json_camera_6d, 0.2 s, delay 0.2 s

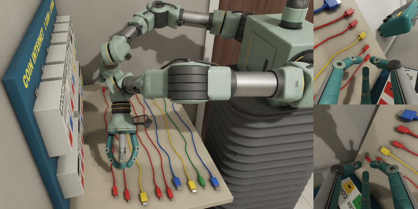R -215 -121 1126, -25 28 93, 11 96 -26, 23, tips 0 -19 146, 17 10 147, -17 9 147. L -101 176 759, 5 99 -13, 13 -13 -98, 23, tips 0 20 146, 16 -9 146, -17 -10 146. Base. Camera 1504, 0 -81 -58
{"right": {"position": [-0.215, -0.121, 1.126], "rotation": [0.963, -0.038, 0.267, 0.110, 0.960, -0.259], "gripper": 0.023, "thumb": [0.000, -0.019, 0.146], "index": [0.017, 0.010, 0.147], "middle": [-0.017, 0.009, 0.147]}, "left": {"position": [-0.101, 0.176, 0.759], "rotation": [0.990, -0.033, 0.134, 0.129, -0.131, -0.983], "gripper": 0.023, "thumb": [0.000, 0.020, 0.146], "index": [0.016, -0.009, 0.146], "middle": [-0.017, -0.010, 0.146]}, "base": [0.000, 0.000, 0.000]}

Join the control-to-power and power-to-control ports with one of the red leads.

{"right": {"position": [-0.243, -0.080, 1.157], "rotation": [0.971, -0.136, 0.198, 0.167, 0.975, -0.147], "gripper": 0.023, "thumb": [0.000, -0.019, 0.147], "index": [0.017, 0.009, 0.147], "middle": [-0.017, 0.010, 0.147]}, "left": {"position": [-0.134, 0.198, 0.769], "rotation": [0.972, -0.138, 0.192, 0.167, -0.174, -0.971], "gripper": 0.023, "thumb": [0.000, 0.020, 0.146], "index": [0.017, -0.009, 0.147], "middle": [-0.016, -0.009, 0.147]}, "base": [0.000, 0.000, 0.000]}
